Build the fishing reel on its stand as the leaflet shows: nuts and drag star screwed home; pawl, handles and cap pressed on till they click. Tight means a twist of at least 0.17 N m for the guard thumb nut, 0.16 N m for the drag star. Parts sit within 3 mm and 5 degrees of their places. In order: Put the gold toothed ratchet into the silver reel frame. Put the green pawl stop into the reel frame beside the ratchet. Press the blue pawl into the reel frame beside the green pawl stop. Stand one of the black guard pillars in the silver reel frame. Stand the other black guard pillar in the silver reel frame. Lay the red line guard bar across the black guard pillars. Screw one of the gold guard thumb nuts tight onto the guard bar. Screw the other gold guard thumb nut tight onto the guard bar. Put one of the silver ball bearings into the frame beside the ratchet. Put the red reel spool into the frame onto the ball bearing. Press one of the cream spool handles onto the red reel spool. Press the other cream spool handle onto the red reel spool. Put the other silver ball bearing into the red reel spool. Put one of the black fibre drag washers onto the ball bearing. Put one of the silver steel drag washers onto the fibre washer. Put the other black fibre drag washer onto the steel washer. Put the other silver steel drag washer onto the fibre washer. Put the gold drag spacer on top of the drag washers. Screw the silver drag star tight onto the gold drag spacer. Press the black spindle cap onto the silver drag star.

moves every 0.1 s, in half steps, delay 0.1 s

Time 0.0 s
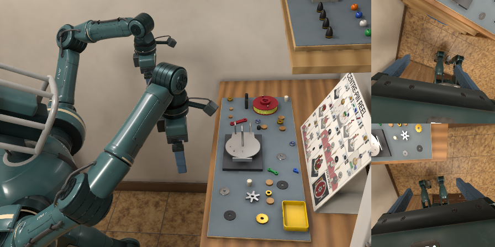C537 R479659430499600499504500400110e434638381 L452669531500600500505500400110e386631560

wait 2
L498500507499498498500
L496498514497494497500
L492498523497492497500
L491498532496488495500
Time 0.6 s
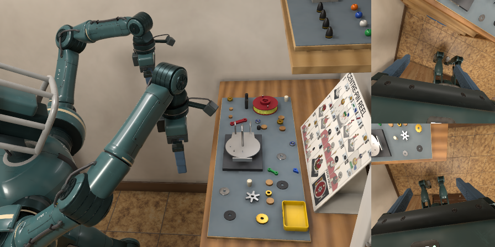C537 R479659430499600499504500400110e434638381 L451669534502600498509498400110e383633562

L488500539494484493500e469516522
L484502544491484492500e464522525
L482504547491482490500e461530532
L482508551489478491500e460538535
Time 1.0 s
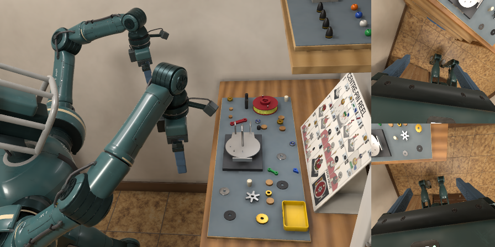C537 R479659430499600500504500400110e434638381 L448669543509599493521491403110e376638568

L480514552487478491500e459548537
L479522550485480492500e461558538
L483528542483480490500e465564537
L488536537481482491500e471572536
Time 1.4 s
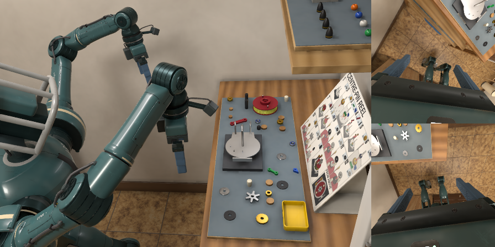C537 R479659430499600500504500400110e434638381 L444674553518597483535477409110e367651576

L493542527479484492500e481580535
L502546514477486492500e493586531
L510546497477490492500e505588526
L518546482477496494500e521590521
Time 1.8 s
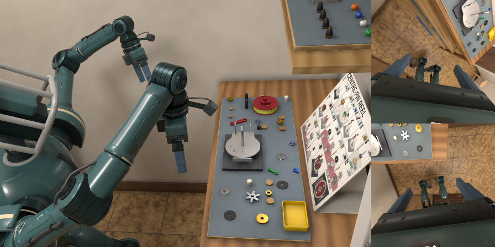C537 R479659430499600500504500400110e434638381 L444684556527591469542460419110e365670583

L526542467477500494500e534588517
L530538454480504495500e544578508
L533532440484508496500e555570503
L533526434489512499500e565558495
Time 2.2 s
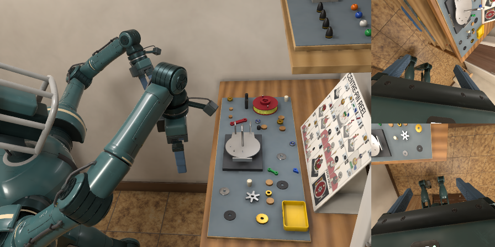C537 R479659430500600499504499400110e434638381 L451692546529584454538446425110e375688585

L530520431494516500500e570542490
L524518433501518502500e569526486
L517518437506518507500e568512484
L512516442510520507500e562500484
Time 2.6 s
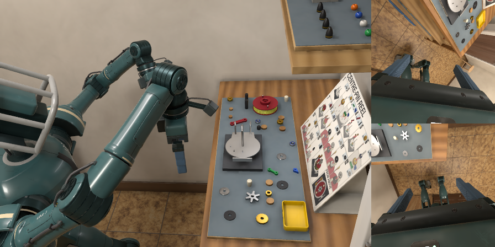C537 R479659430500600499504499400110e434638380 L456696532522584451529446421110e386694583

L508514450512520507500e554492484
L506512457517518508500e551480483
L504512463521516506500e549474482
L501508468521516506500e543470483
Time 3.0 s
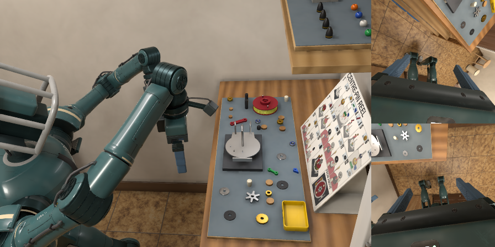C537 R479659430500600499504499400110e434638381 L458699521510591459520458411110e399692580

L500506473521514506500e539470484
L500504477523514506500e534466480
L501502483524512503500e528464483
L501500489523508501500e526464482
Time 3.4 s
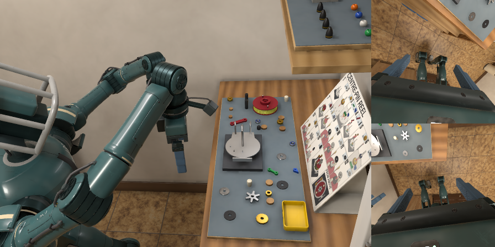C537 R479659430499600499504499400110e434638381 L458700515502597478510478403110e410683574

L500498492521506502500e522468483
L498498494519506501500e515472487
L501498496515504500500
L499496498513504500500e511478488
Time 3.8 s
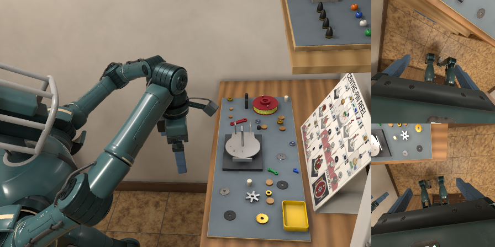C537 R479659430499600499504499400110e434638381 L458699514501600492507492401110e414677571

L500498500511502501500
L500498500508502500500e503484495
L500498500506500500500
L500498500
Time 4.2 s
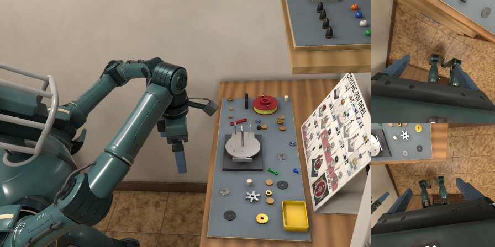C537 R479659430500600499504499400110e434638381 L458699514500600499505499400110e415674570

hold
hold
R492520500500500500460e495500483
R481544499500500500460e488498466
R470564498500500500460e480494454
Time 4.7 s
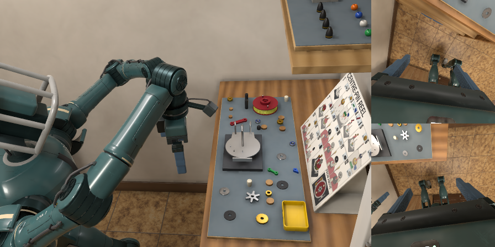C537 R477663430500600499504499400101e433638377 L458699514500600500506500400110e415674570

R464580498500500500463e485502450
R462588499e494516450
R462590499e500522456
R462588499e501524462
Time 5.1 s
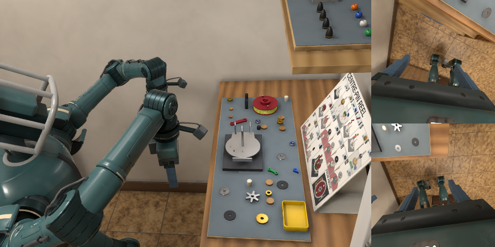C537 R470681430500600499504499400065e431640366 L458699514500600500506500400110e415674570

R462584499
R470568498
R481546499
R489524499
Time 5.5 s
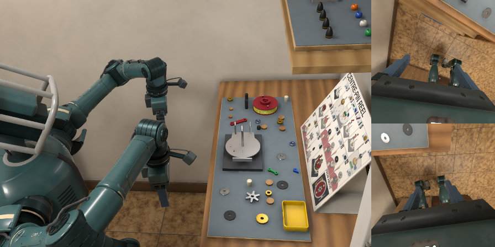C537 R462697430500600499504499400060e432645361 L458699514500600500506500400110e415674570

R496506499
hold
hold
R500498500
R500488500e504496499 L500490500e498488501
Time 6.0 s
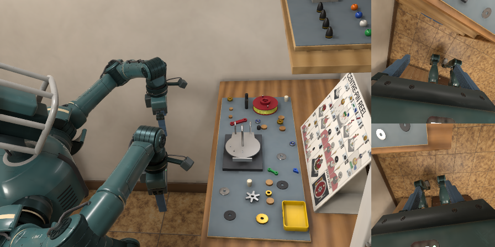C537 R461699430500600499504499400060e432645361 L458699514500600500506500400110e415674570

R500472500e504480499 L500474500e498472501
R500462500e502464499 L500460500e500462500
R500462500e500458500 L500460500e500460500
R500470500e500466500 L500470500e498468501
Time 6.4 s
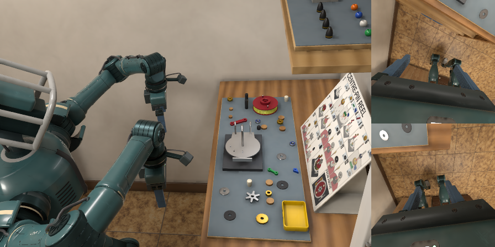C537 R461694430500600499504499400060e433641361 L458693514500600500505500400110e415668570

R500486500e500484500 L500486500e498484501
hold
L500500500
R500498500
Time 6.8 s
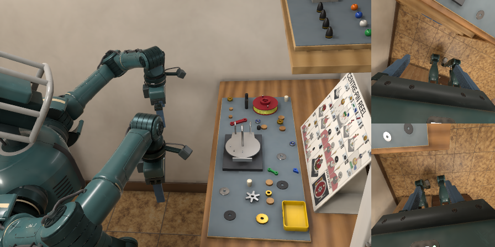C537 R461690430500600499504499400060e433636361 L458690514500600500506500400110e415664570

hold
hold
B502502499
B506506497
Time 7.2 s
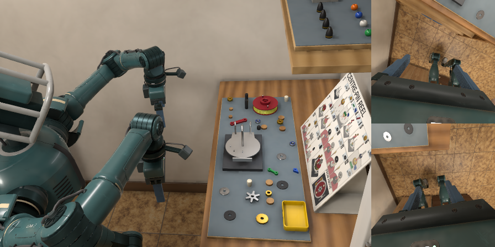C537 R461690430500600499504499400060e433636361 L458689514500600500506500400110e415664570

B510511496
B514516494
B518520492
B522524490
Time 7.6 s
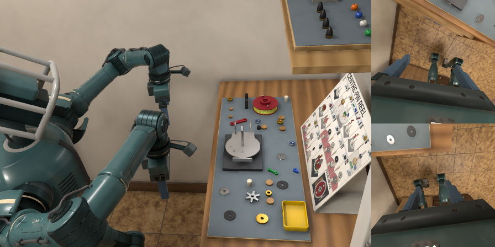C537 R466689434500600499502499400060e437636366 L464689518500600500504500400110e423664576

B525527489
B527530488
B529533487
B531534486
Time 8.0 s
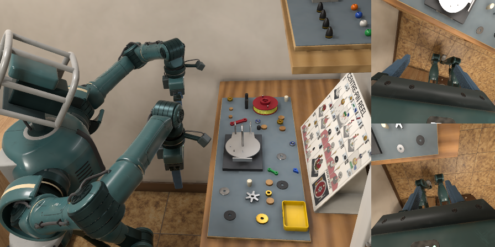C537 R475690442500600499499499400060e443636374 L475689526500600500501500400110e435664584

B533535485
B533536485
B533536485
B532535486
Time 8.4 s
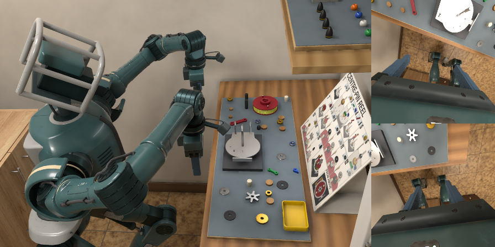C537 R490690454500600499494499400060e456636390 L494689538500600500496500400110e460664600

B531534487
B529532487
B527530488
B525527489
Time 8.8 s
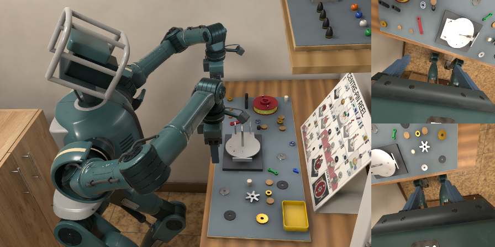C537 R503690464500600499490499400060e466636401 L511689548500600500492500400110e478664610

B522523490
B518520492
B514516494
B509511496
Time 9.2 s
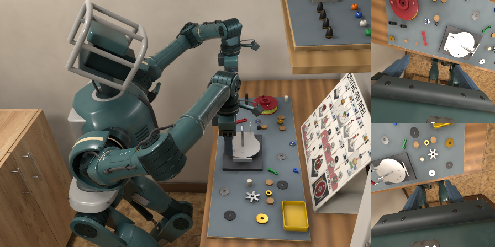C537 R512690470499600499487499401060e473636408 L523690554500600500489500401110e490664617

B505506497
hold
hold
hold
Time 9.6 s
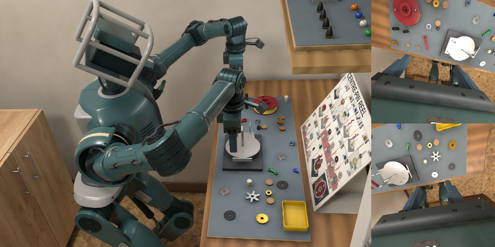C537 R514690472500600499487499401060e474636409 L525689555500600500488500401110e492664618

hold
hold
R508516485502500506492 L506514515500500500460e489500512
R517534466501500512500 L511530530500500500460e476500524
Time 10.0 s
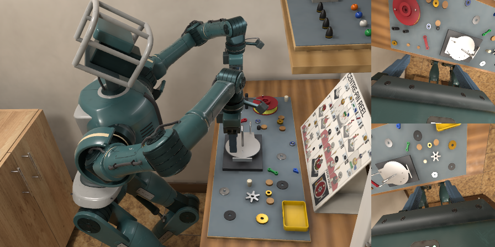C537 R514691470498600500487500401054e474637408 L525691556500600500488500401107e491664618

R527552448504500520500 L518548547500502500460
R530564439503500524500 L523558558500502500460
R533570434503500526500 L525564564500502500460
R535568434503500526500 L525564565500502500460
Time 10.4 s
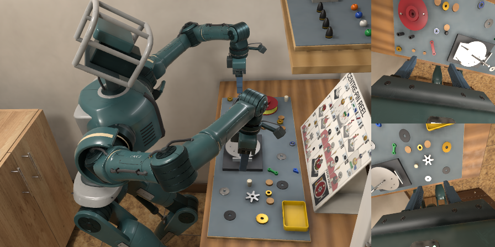C537 R521704458480598502487500401052e478648404 L530703568500600499487499401071e484669626

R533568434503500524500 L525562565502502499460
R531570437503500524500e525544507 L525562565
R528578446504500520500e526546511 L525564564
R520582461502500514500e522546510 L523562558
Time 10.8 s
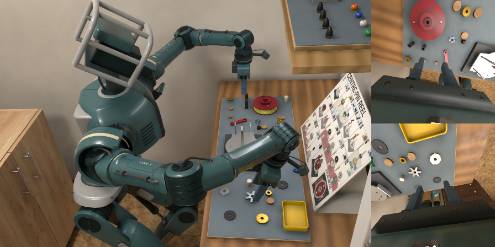C537 R527720444463593505487500401052e483659405 L536717583500600500486500401035e478674630

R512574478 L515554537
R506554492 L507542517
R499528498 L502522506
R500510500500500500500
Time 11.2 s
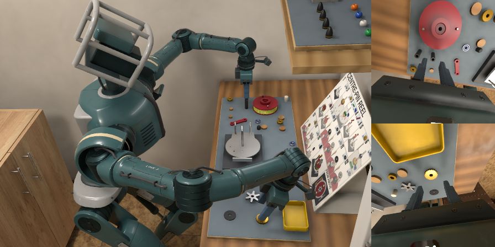C537 R529732441460591506487500401052e485665406 L538726588499600500486500401031e476677632

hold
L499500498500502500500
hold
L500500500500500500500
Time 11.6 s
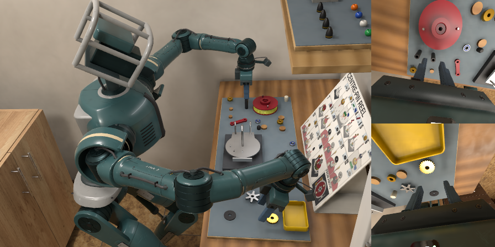C537 R529732441460591506487500401052e485665406 L538726588500600500485500401031e476677632

L500500500
hold
R502500501
R515504502
R529512500
R535522500
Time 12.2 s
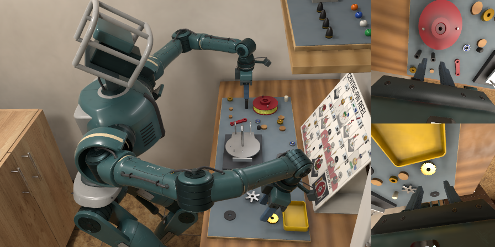C537 R531733441460591506487500401052e486666407 L538726588500600500485500401031e476677632

R533528499
R520530498
R506530500
R500522500
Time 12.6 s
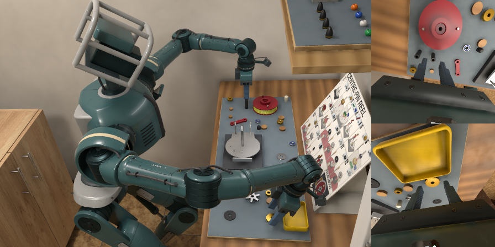C537 R537739441459591506487500401052e490670413 L538726588500600500485500401031e476677632

R500510500500498500475
hold
R500500500500502500500
hold
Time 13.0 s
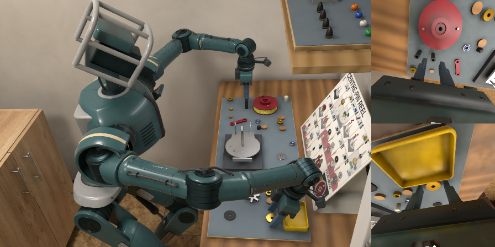C537 R537741441459591505488500401052e491672414 L538726588500600500485500401031e476677632

hold
hold
hold
hold
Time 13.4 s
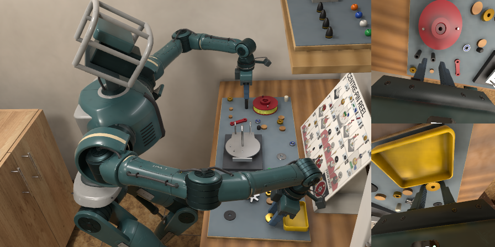C537 R537741441460591506487500401035e491672413 L538726588500600500485500401031e476677632

hold
R498478507
R495456520500500500490
R492450550
R488454579e510468526
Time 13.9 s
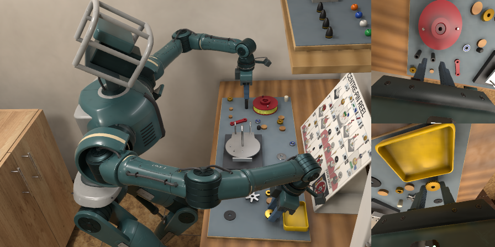C537 R536735444460591506486500401034e491668414 L538726588500600500485500401031e476677632

R483456592
R482458595
R484458594
R484456594
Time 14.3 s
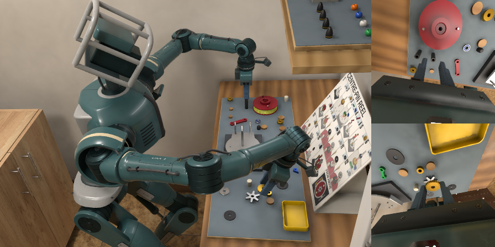C537 R533727462460591505487500401034e493663420 L538726588500600500485500401031e476677632

R484458594
R484458594e512476557
R483458592e509472560
R483458592
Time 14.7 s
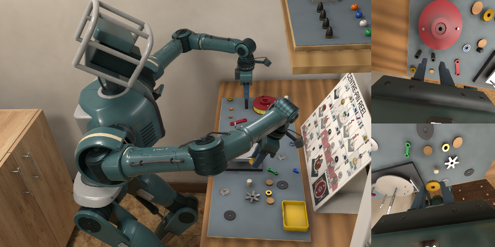C537 R529717483460591505487500401034e496659431 L538726588500600500485500401031e476677632

R483458592
R484458594
R483458592
R484464586
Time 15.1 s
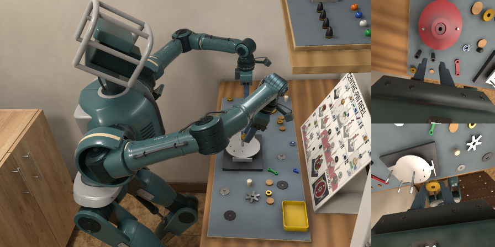C537 R525707506460591505487500401034e497654450 L538726588500600500485500401031e476677632

R489488564
R494514535
R498516513
R499506504500498500500
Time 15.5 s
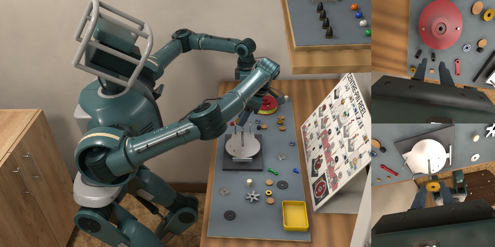C537 R523705518460591505486500401034e497655457 L538726588500600500485500401031e476677632

hold
R500500500
hold
hold
hold
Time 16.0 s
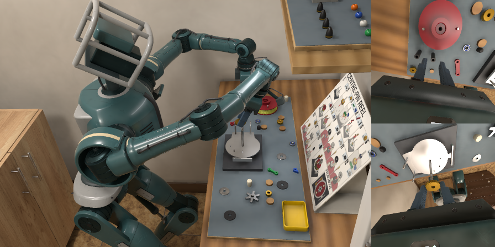C537 R523706518460591505487500401034e497655458 L538726588500600500485500401031e476677632

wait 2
R502502499
R506504498
R508506500
R506508500
R504510499
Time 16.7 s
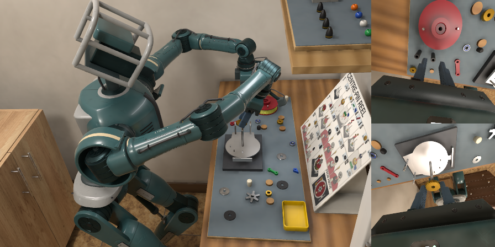C537 R524707518460591505487500401034e497656459 L538726588500600500485500401031e476677632

R502510499
R500510500
R500510500
R500506500
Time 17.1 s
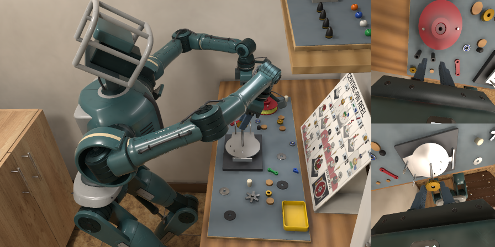C537 R525709518460591505487500401034e497658459 L538726588500600500485500401031e476677632

hold
hold
R500520500
R500542500e503514497
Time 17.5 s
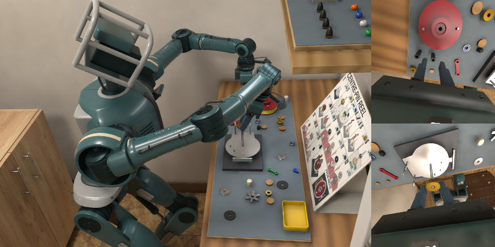C537 R525710518460591505487500401034e497658459 L538726588500600500485500401031e476677632

R499560498e505522496
R500570500e508532500
R500568500e505532496
R500556500
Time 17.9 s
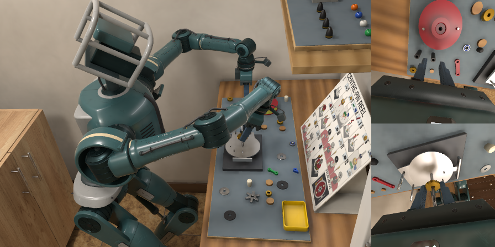C537 R524725518460591505487500401034e499665458 L538726588500600500485500401031e476677632

R500540500
R500524500500500500515
R500510500500500500510
R500504500
